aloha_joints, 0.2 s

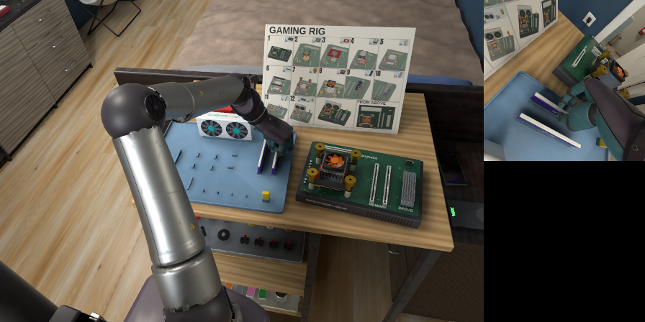R joints -39 41 -41 87 -9 59 94, 574 6 45, -1 7 -100, 12 -99 -7, 2, tips 15 38 124, 23 56 125, 6 56 125, -10 40 62, -21 39 56. Torso joints 561. Base. Camera -109 -193 774, 62 28 -73, 33 -94 -8
[-0.681, 0.712, -0.708, 1.523, -0.159, 1.034, 1.641, 0.02, 0.015, 0.038, 0.124, 0.023, 0.056, 0.125, 0.006, 0.056, 0.125, -0.010, 0.040, 0.062, -0.021, 0.039, 0.056, 0.561, 0.000, 0.000, 0.000]

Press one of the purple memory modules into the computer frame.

[-0.684, 0.700, -0.712, 1.516, -0.162, 1.051, 1.635, 0.00, 0.017, 0.054, 0.118, 0.022, 0.050, 0.122, 0.006, 0.047, 0.121, -0.010, 0.040, 0.059, -0.021, 0.040, 0.055, 0.561, 0.000, 0.000, 0.000]
